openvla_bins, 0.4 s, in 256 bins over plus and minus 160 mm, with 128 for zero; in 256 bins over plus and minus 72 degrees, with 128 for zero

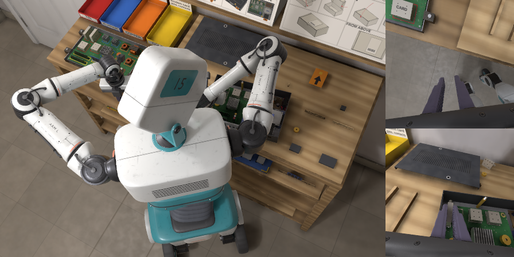R 109 -175 1631, 31 -30 90, 93 27 -23, 13. L -266 -104 1584, 10 44 89, 99 2 -12, 26. Base. Camera 1448, -10 -44 -89

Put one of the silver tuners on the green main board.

130 135 139 127 128 128 0 128 128 128 128 128 128 51 128 128 128
